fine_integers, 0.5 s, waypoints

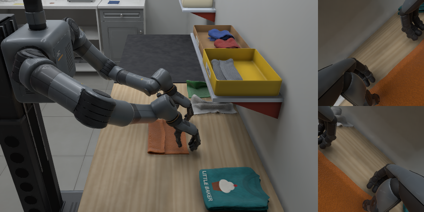R 602 -117 34, -5 0 -100, 99 9 -5, 27, tips 16 25 124, 25 69 125, 6 69 125, -15 69 121. L 600 75 32, -4 1 -100, -99 12 4, 28, tips 17 -25 124, 25 -69 125, 6 -69 124, -15 -69 121. Base. Camera 477 -1061 782, 1 86 -51, 100 -1 0
60239,-11728,3441,-20994,-22891,567,2736,1639,2497,12366,2549,6869,12481,560,6897,12466,-1454,6893,12110,59960,7532,3202,20687,-23335,-524,2777,1678,-2451,12372,2549,-6869,12473,560,-6886,12445,-1456,-6900,12065,0,0,0

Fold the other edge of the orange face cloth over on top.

60525,-11743,2086,-21007,-22900,546,2916,1639,2398,12366,2549,6967,12481,560,6995,12466,-1454,6991,12110,60256,7500,1863,20691,-23359,-488,2892,1686,-2477,12375,2549,-6967,12473,560,-6984,12445,-1456,-6997,12065,3,1,1
